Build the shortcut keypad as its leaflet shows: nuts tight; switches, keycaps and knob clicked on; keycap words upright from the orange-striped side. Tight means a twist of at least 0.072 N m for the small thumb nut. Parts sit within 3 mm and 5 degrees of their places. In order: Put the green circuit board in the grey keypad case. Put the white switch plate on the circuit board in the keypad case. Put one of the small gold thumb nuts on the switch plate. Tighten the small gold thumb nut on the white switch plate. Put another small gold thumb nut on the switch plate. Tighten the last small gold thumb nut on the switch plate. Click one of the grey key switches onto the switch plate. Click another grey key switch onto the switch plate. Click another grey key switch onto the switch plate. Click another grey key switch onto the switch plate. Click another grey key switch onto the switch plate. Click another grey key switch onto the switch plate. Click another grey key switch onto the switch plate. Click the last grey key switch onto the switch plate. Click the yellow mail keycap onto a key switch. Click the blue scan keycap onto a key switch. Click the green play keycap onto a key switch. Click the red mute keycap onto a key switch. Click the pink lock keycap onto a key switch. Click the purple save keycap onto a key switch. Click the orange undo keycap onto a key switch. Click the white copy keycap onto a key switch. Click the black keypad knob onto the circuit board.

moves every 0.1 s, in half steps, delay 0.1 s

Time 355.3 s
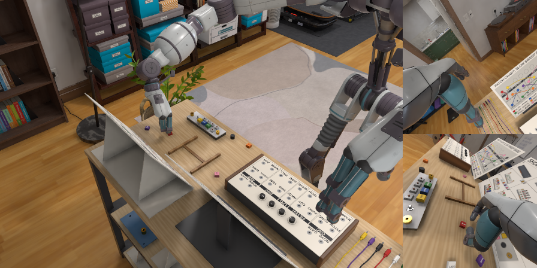C541 R462726521500600500533500406009t524537634i526579636m508555593e524635617 L569613344500600500585500552119t522514652i530370654m506370654e694604379

R520528498
R514526498
R508524501
R504518499
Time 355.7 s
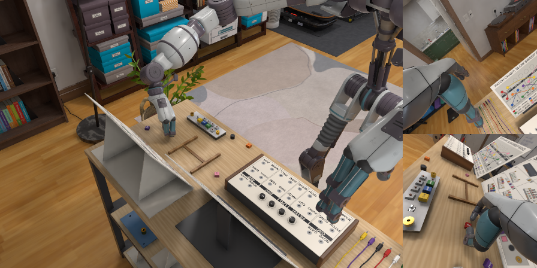C541 R465732520500600500533500406009t524537634i526579636m508555593e525637617 L569613344500600500585500552119t522514652i530370654m506370654e694604379

R500508500
hold
hold
hold
Rt500503500i500496500
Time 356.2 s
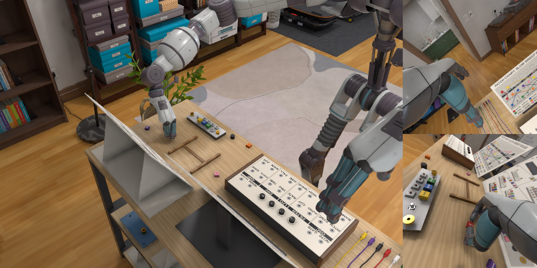C541 R465733520500600500533500406009t524537634i526579636m508555593e525639617 L569613344500600500585500552119t522514652i530370654m506370654e694604379

Rt500504500i501494500
hold
Rt500503500i501494500
Rt500503500i500497500
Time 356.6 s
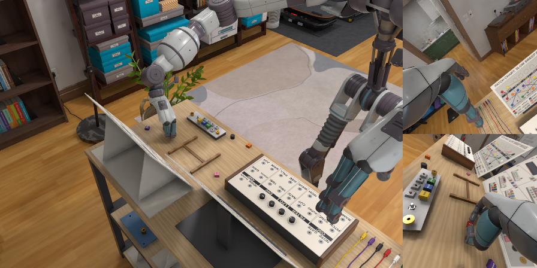C541 R465733520500600500533500406003t524541634i527574636m508555593e525639617 L569613344500600500585500552119t522514652i530370654m506370654e694604379

Rt500500498i500498498
Rt500503497i500496497m500500496
Rt500505496i501493495
R500496500i501494497
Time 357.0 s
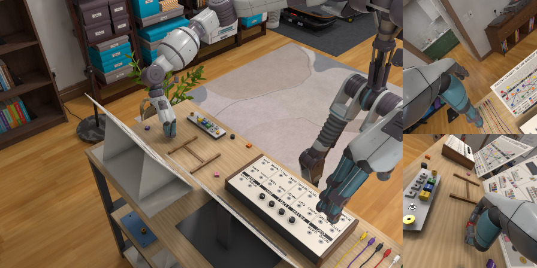C541 R466733520500600500533500406004t524540633i527573635m508555591e525639617 L569613344500600500585500552119t522514652i530370654m506370654e694604379

R500488500t501507498i501493497m500500496
R504478499
R508472499m500500496
R510474500t501507497m500500496
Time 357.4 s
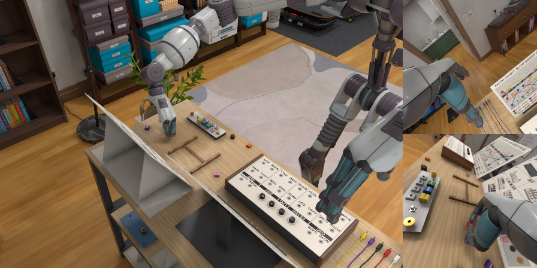C541 R466731520500600500533500406004t524540633i527573636m508555586e525638618 L569613344500600500585500552119t522514652i530370654m506370654e694604379

hold
Rm501500496
hold
Rm500500497
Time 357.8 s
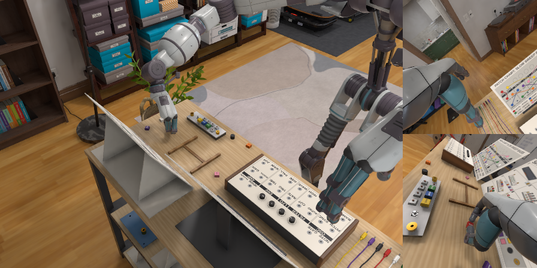C541 R467728520500600500533500406004t524540633i527573636m509555581e525636620 L569613344500600500585500552119t522514652i530370654m506370654e694604379

R502488500500502498500m500501497e497486505
R506468499500506500500
R520458500500520500500
R547464500500540500500e512452569
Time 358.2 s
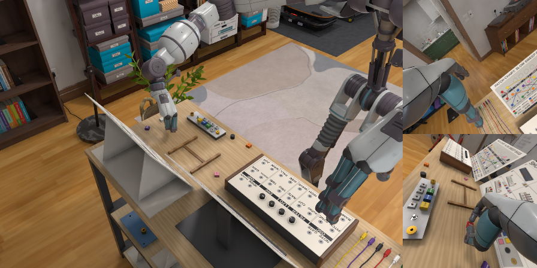C541 R468724520500600500530500405004t524540633i527573636m509556578e525634621 L569613344500600500585500552119t522514652i530370654m506370654e693604379

R565476503500554500500e516444578
R563482501500554500500
R553492501498548500500
R545498500498542500500
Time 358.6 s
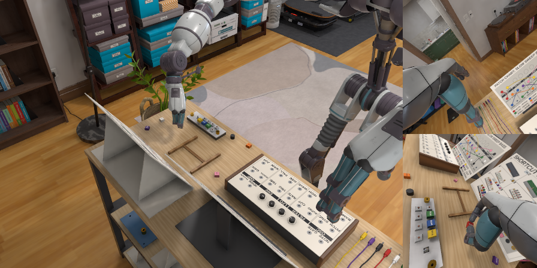C541 R479720520500600501495501400004t524540633i527573636m509556578e527624635 L569613344500600500585500552119t522514652i530370654m506370654e694604379

R542498499498540498500
R542498499500542498500e516504532
R544498498500544500500e522530533
R545500500500544500500e526546534
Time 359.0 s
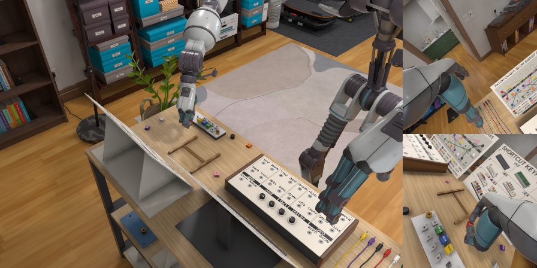C541 R488719520501600501466501406004t524540633i527573636m509556578e530620642 L569613344500600500585500552119t522514652i530370654m506370654e694604379

R547500500498546500500e527554528
R555502500500552500500e526558522
R565502501500558502500
R569504498500552502500
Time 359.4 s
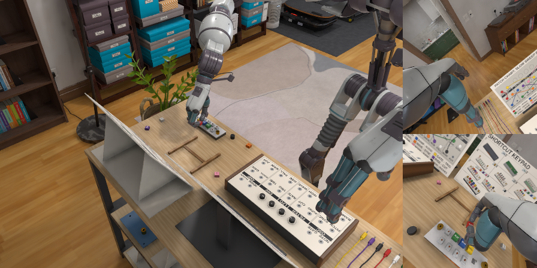C541 R499719520501600501436501423004t524540633i527573636m509556578e535630647 L569613344500600500585500552119t522514652i530370654m506370654e694604379

R567508498500538502500
R549516499500522500500
R524522500
R506520501
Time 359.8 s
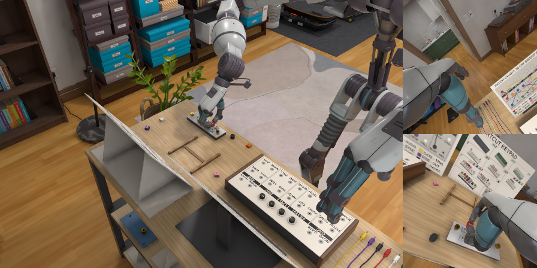C541 R510721520500600500420500440004t524540633i527573636m509556578e537638648 L569613344500600500585500552119t522514652i530370654m506370654e694604379

R502512500
hold
hold
hold
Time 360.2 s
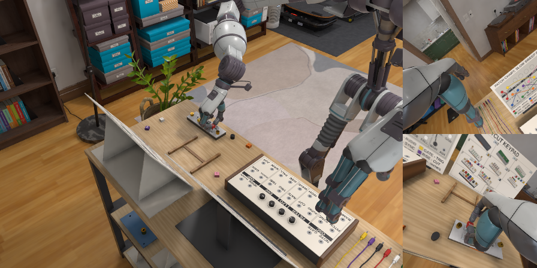C541 R510723520501600500420501440004t524540633i527573636m509556578e538639647 L569613344500600500585500552119t522514652i530370654m506370654e694604379

hold
hold
R498508500
R498516500
R500520500502500500500
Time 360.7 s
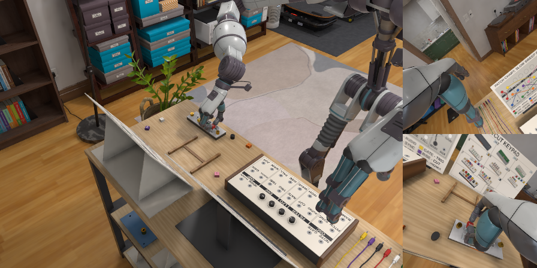C541 R510724520501600500420501440004t524540633i527573636m509556578e538639647 L569613344500600500585500552119t522514652i530370654m506370654e694604379

R500516500
hold
hold
hold
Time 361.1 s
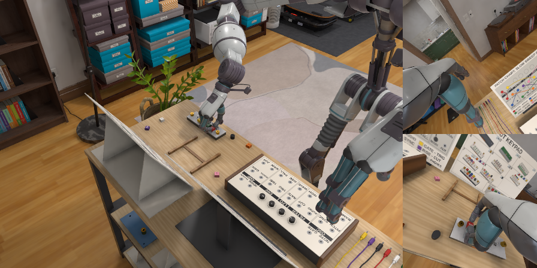C541 R510727520501600501420501440004t524540633i527573636m509556578e538641646 L569613344500600500585500552119t522514652i530370654m506370654e694604379

hold
Rt501503499i501496498
Rt501500500i500499500
Rt500499500i500501500
hold
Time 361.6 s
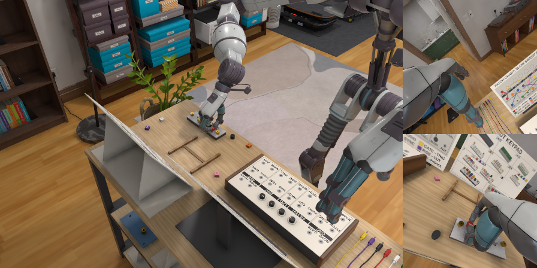C541 R510727520501600501420501440004t525540633i527573636m509556578e538641646 L569613344500600500585500552119t522514652i530370654m506370654e694604379

Rt500498500i500502500
Rt500498500i500502500
Rt500498500i500504500m500499502
Rt500499500m500499507
Rt500501500m500501508
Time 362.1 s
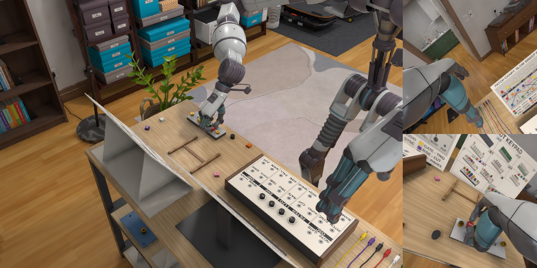C541 R510727520501600501420501440008t525538633i527576636m509556579e538641646 L569613344500600500585500552119t522514652i530370654m506370654e694604379

Rm500500507
R500494502m499500507
R499484504m499499506
R497480509m500499505
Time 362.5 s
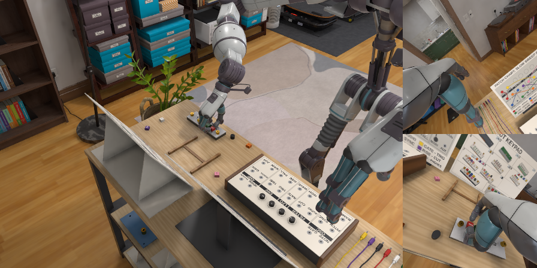C541 R510726520501600501420501440008t525539633i527578636m509555589e538640647 L569613344500600500585500552119t522514652i530370654m506370654e694604379

R498482513500502500500
R498490513
hold
hold
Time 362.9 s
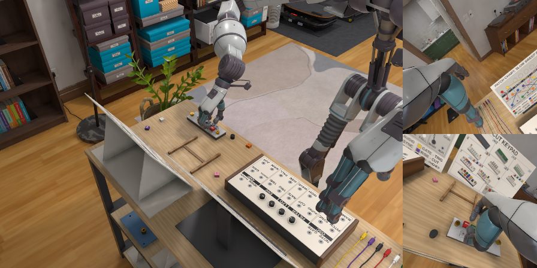C541 R510723522501600501419501441007t525539633i527578636m509554593e539638649 L569613344500600500585500552119t522514652i530370654m506370654e694604379

hold
R494500489
R488502480e488502480
R485506474e485504474
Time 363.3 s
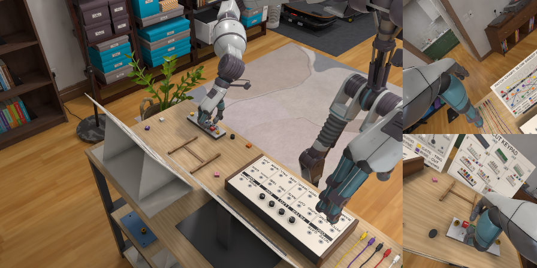C541 R509723521501600501419501441007t525539633i527578636m509554593e537639647 L569613344500600500585500552119t522514652i530370654m506370654e694604379

R486510476
R491518485500502500500
R495522495
R502524502
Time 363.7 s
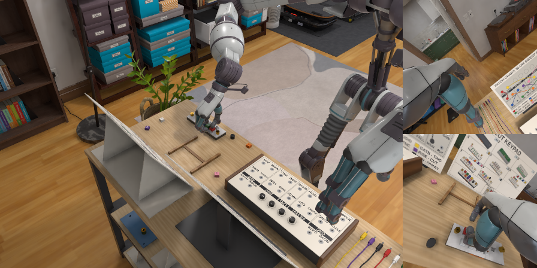C541 R507725517501600501419501442007t525539633i527578636m509554593e536641643 L569613344500600500585500552119t522514652i530370654m506370654e693604379

R502524502
R500524502t500499502
R498522500
hold
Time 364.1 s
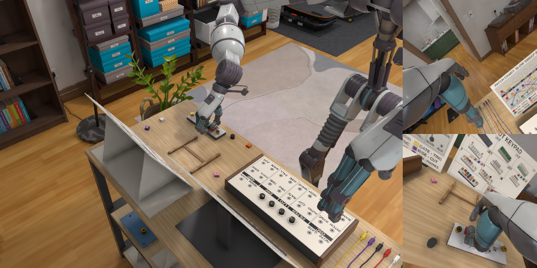C541 R507726517501600501419501442006t524540630i527578636m509554593e536641643 L569613344500600500585500552119t522514652i530370654m506370654e694604379

Rt501498504
R498518500t501496505i499501499
R497502494t501496506
R498484480498498502500t502496506
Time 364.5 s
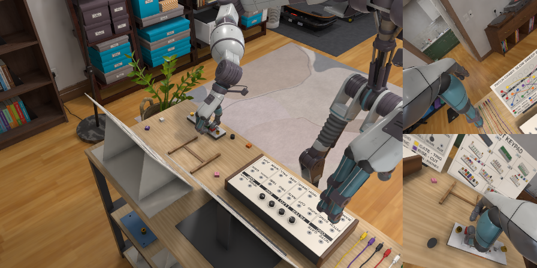C541 R507726517501600501419502442007t523539632i526579635m509554593e536641643 L569613344500600500585500552119t522514652i530370654m506370654e693604379

R502468441498484502500t502496505
R507458401500466502500e466490435
R508464377500446502500t500501498e458484412
R509484368500432500500t499502497e458482402
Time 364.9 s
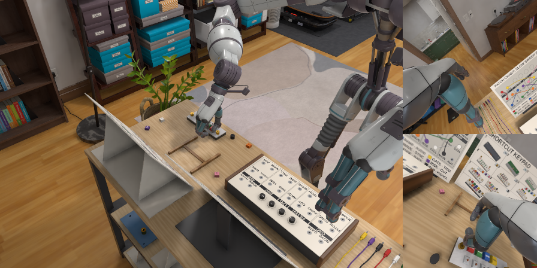C541 R508719500500600501433501425011t525535636i526579635m509554593e530640631 L569613344500600500585500552119t522514652i530370654m506370654e694604379

R507506371500426498500e461484393
R506516373498426498500e463484385
R504526387498438500500
R505532402498454500500
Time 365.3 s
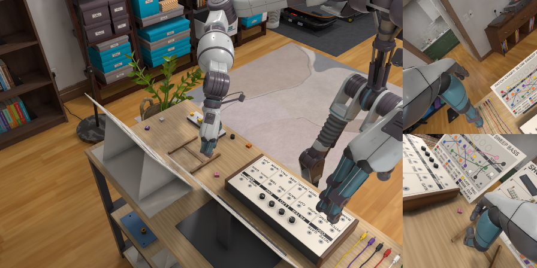C541 R509721477500600501473501404009t524537634i526579635m509554593e524637614 L569613344500600500585500552119t522514652i530370654m506370654e694604379

R503528428498474498500
R504522455
R503512481
R501506494
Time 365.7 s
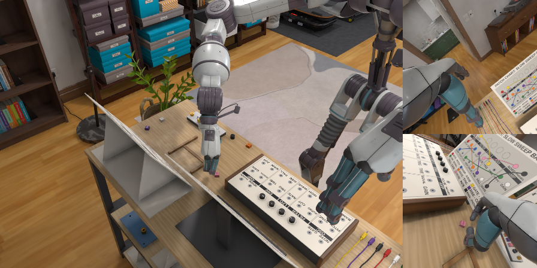C541 R510727463501600501488501401009t524537634i526579635m509554593e522640597 L569613344500600500585500552119t522514652i530370654m506370654e693604379

hold
hold
hold
hold
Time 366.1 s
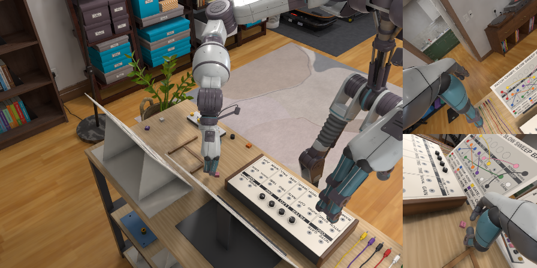C541 R509727463501600501488501401009t524537634i526579635m509554593e522640597 L569613344500600500585500552119t522514652i530370654m506370654e693604379

R508510497
R515520491
R517528491
R511528492
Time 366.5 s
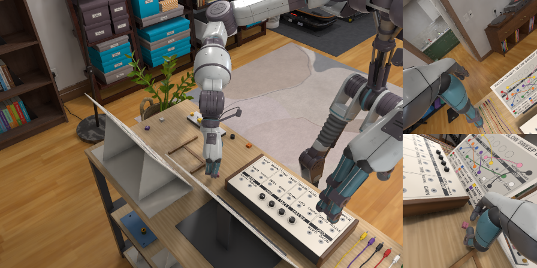C541 R512730462501600501488501401009t524537634i526579635m509554593e523642595 L569613344500600500585500552119t522514652i530370654m506370654e693604379

R505522495e503506491
R504518497
R500508500
hold
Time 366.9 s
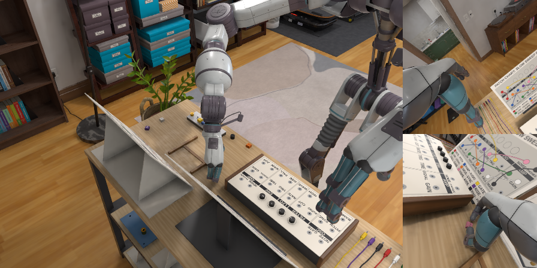C541 R512734461501600501488501401009t524537634i526579635m509554593e523643594 L569613344500600500585500552119t522514652i530370654m506370654e694604379

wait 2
Rt500502500i500497501
Rt500504500i500496501
Ri500495500
Rt500504500i501494500
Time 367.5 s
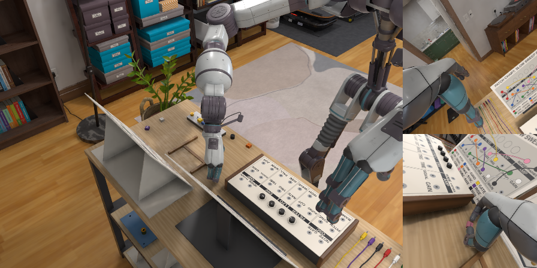C541 R512734462500600501488501401005t524540634i526576636m509554593e523643594 L569613344500600500585500552119t522514652i530370654m506370654e694604379

Rt500503500i501494500
Rt500498500i500499500
Rt500501498i500498498m500500499
Rt501504496i501496496m500500496
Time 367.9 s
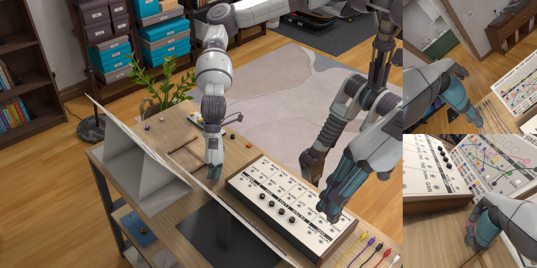C541 R512733462500600500488501401003t524540634i527573636m509554593e523643594 L569613344500600500585500552119t522514652i530370654m506370654e694604379

Rt501507496i501494496
Rt501507497i501494497m500500496
R500496500i501493497m500500496
R500488500m500500496
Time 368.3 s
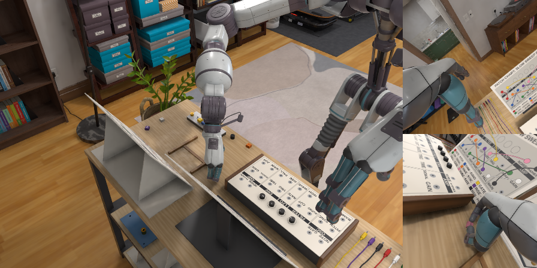C541 R512734462500600501488501401003t524540633i527573635m509554589e523643594 L569613344500600500585500552119t522514652i530370654m506370654e694604379

R499478504m500500496
R499472508m500500496
R500476510
R499486506m500500496
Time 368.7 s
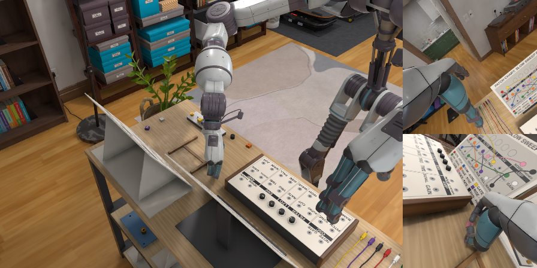C541 R512729463500600500488500401003t524540633i527573635m509554583e523641596 L569613344500600500585500552119t522514652i530370654m506370654e694604379

R498496502
hold
Rm500501498
R497494509
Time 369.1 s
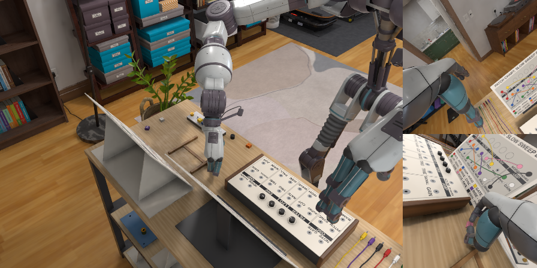C541 R512728463501600500488501401003t524540633i527573635m509554580e523641597 L569613344500600500585500552119t522514652i530370654m506370654e694604379

R496480525
R493460552500494500500
R490442581500482500500e496452578
R484436606500468500500e499444596
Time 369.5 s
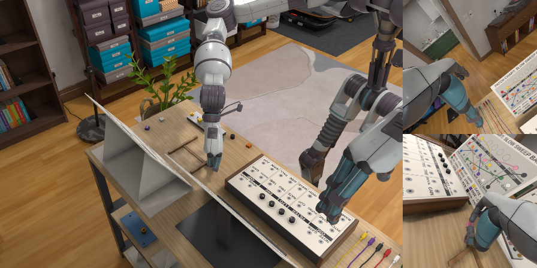C541 R511723470500600500491500400004t524540633i527573635m509555579e522636606 L569613343500600500585500552119t522514652i530370654m506370654e694604379

R483440621500458500500
R482456629502454498500
R481472633502450498500
R482492637501448496500
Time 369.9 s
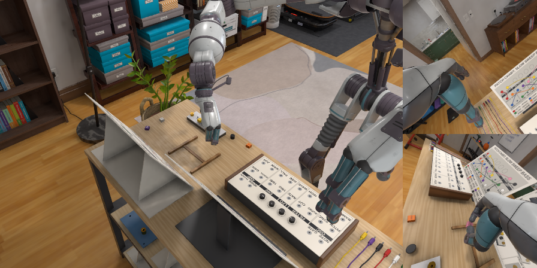C541 R508712491499600500515500401004t524540633i527573635m509555578e524629622 L569613344500600500585500552119t522514652i530370654m506370654e693604379

R482508637501450496500e527496572
R481522633504454497500e525496561
R482534625504460497500e526500552
R487544608502472498500e524506542
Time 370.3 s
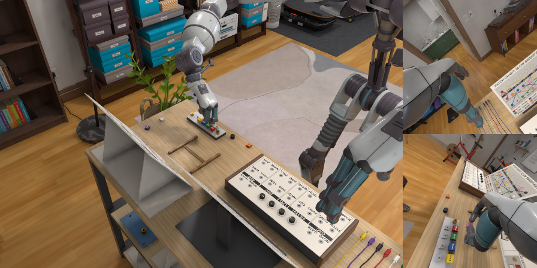C541 R505713522499600499551500414004t524540633i527573635m509555578e531628641 L569613344500600500585500552119t522514652i530370654m506370654e694604379

R488544581502486498500
R493538552
R496530525
R499518508
